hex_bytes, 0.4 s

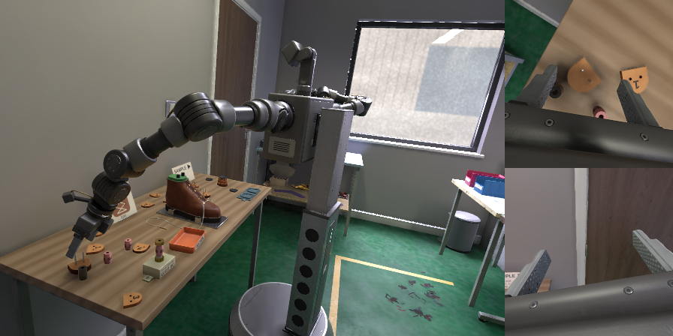R 165 -12 1835, -92 7 39, 36 -27 89, 110. L -453 466 712, -45 89 1, 2 0 100, 81. Base. Camera 544, 2 26 97, 100 -9 0

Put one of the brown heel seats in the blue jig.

8008008008008008000007657FD9F4800800800438800800800
